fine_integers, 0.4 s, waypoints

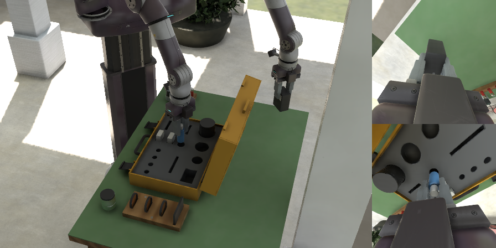R 520 -69 114, 0 0 -100, 23 -97 0, 24. L 525 363 125, 0 0 -100, -13 -99 0, 38. Base. Camera 1636 -635 1177, -68 36 -64, 47 88 0
51960,-6865,11367,31164,3681,55,2390,52470,36341,12478,-31337,2116,2,3754,0,0,0

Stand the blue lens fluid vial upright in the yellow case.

52126,-6863,9424,31295,3705,-107,2004,52474,36330,12528,-31334,2118,3,2958,4,-8,4
